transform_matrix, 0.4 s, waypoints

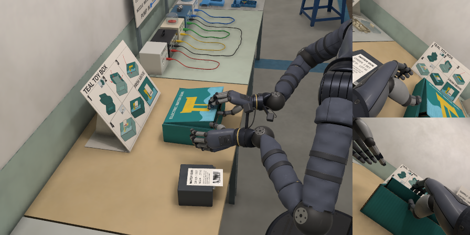R 496 54 95, 70 35 -62, 56 27 78, 28, tips 15 45 116, 21 88 125, 4 88 125, -13 86 121, -28 80 109. L 479 219 142, 81 -50 -31, -52 -85 0, 61, tips 15 -7 125, 21 -83 126, 4 -82 125, -13 -83 122, -27 -84 109. Base. Camera 1 1152 966, 43 -68 -59, -87 -49 -6
right matrix: -0.445 0.560 0.699 0.496 0.896 0.275 0.350 0.054 0.003 0.782 -0.624 0.095; gripper: 0.028; thumb: 0.015 0.045 0.116; index: 0.021 0.088 0.125; middle: 0.004 0.088 0.125; ring: -0.013 0.086 0.121; little: -0.028 0.080 0.109
left matrix: 0.262 -0.522 0.812 0.479 -0.157 -0.853 -0.498 0.219 0.952 0.003 -0.306 0.142; gripper: 0.061; thumb: 0.015 -0.007 0.125; index: 0.021 -0.083 0.126; middle: 0.004 -0.082 0.125; ring: -0.013 -0.083 0.122; little: -0.027 -0.084 0.109
base: 0.000 0.000 0.000

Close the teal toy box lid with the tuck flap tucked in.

right matrix: -0.448 0.579 0.682 0.490 0.894 0.291 0.340 0.053 -0.001 0.762 -0.648 0.111; gripper: 0.057; thumb: 0.015 0.009 0.125; index: 0.021 0.083 0.125; middle: 0.004 0.082 0.125; ring: -0.012 0.085 0.121; little: -0.028 0.082 0.109
left matrix: 0.273 -0.512 0.814 0.481 -0.152 -0.859 -0.489 0.220 0.950 0.010 -0.312 0.140; gripper: 0.059; thumb: 0.015 -0.008 0.125; little: -0.027 -0.085 0.109
